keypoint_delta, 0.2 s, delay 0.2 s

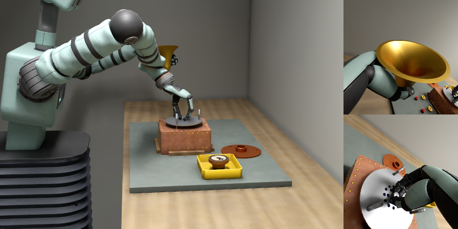R 34 403 1550, 4 100 -2, 91 -5 -41, 7, tips 13 29 104, 20 49 105, 6 49 105. L -23 285 1970, 9 31 -95, -100 0 -9, 28, tips 13 -19 104, 20 -59 105, 6 -60 105. Base. Camera 1363, 0 25 97, 100 1 0

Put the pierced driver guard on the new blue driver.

R500502500496500501504500497t500497500i500502500m500502500 L500499500514501501484501499t500487497i500505499m500507498
